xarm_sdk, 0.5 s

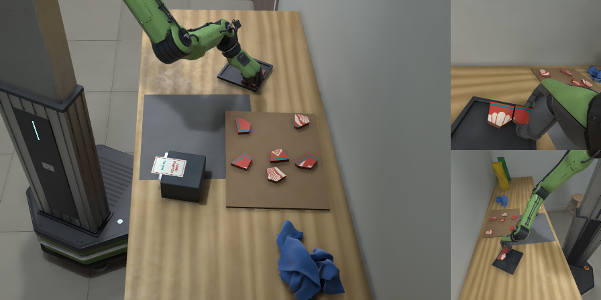R 312 -550 27, 26 -8 -96, -32 -95 -1, 22, tips 15 21 124, 15 73 125, 6 43 69, -10 41 61. Base. Camera -972 -904 1231, 61 20 -77, 38 -92 6
arm.set_servo_cartesian([311.9, -550.0, 26.9, -179.7, -15.5, -19.0])
arm.set_gripper_position(194)
arm.move_thumb(15.4, 21.3, 124.1)
arm.move_index(14.9, 73.2, 124.7)
arm.move_middle(6.2, 43.3, 68.8)
arm.move_ring(-10.1, 41.0, 61.1)
base.move(0.0, 0.0, 0.0)

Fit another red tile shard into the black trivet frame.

arm.set_servo_cartesian([312.3, -549.7, 29.8, -179.7, -15.5, -18.5])
arm.set_gripper_position(213)
arm.move_thumb(15.4, 20.1, 124.2)
arm.move_index(14.7, 74.5, 124.8)
arm.move_middle(6.2, 43.3, 68.7)
arm.move_ring(-10.1, 41.1, 61.7)
